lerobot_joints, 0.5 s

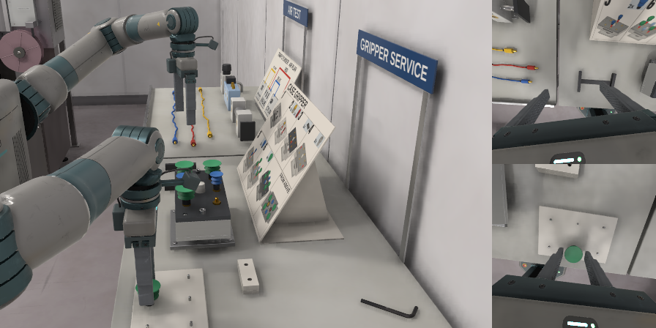R joints 109 57 -99 133 -78 88 -109, 439 -261 45, 0 0 -100, 8 -100 0, 54. L joints 130 68 -108 116 -68 101 -114, 467 399 162, -1 0 -100, 30 -95 0, 127. Torso joints 596. Base. Camera 571 -1010 584, 5 92 -38, 100 -5 1
{"right_j1.pos": 108.9, "right_j2.pos": 56.7, "right_j3.pos": -99.2, "right_j4.pos": 133.2, "right_j5.pos": -78.1, "right_j6.pos": 87.7, "right_j7.pos": -109.4, "right_grip.pos": 42, "left_j1.pos": 129.8, "left_j2.pos": 67.5, "left_j3.pos": -107.5, "left_j4.pos": 116.1, "left_j5.pos": -68.1, "left_j6.pos": 101.2, "left_j7.pos": -114.3, "left_grip.pos": 99, "t1.pos": 595.5, "forward.pos": 0.0, "left.pos": 0.0, "turn_left.pos": 0.0}

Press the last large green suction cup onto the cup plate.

{"right_j1.pos": 111.0, "right_j2.pos": 56.3, "right_j3.pos": -97.9, "right_j4.pos": 132.3, "right_j5.pos": -75.0, "right_j6.pos": 89.3, "right_j7.pos": -109.8, "right_grip.pos": 25, "left_j1.pos": 129.8, "left_j2.pos": 67.6, "left_j3.pos": -107.5, "left_j4.pos": 116.1, "left_j5.pos": -68.1, "left_j6.pos": 101.2, "left_j7.pos": -114.3, "left_grip.pos": 99, "t1.pos": 595.6, "forward.pos": 0.1, "left.pos": -0.1, "turn_left.pos": 0.0}
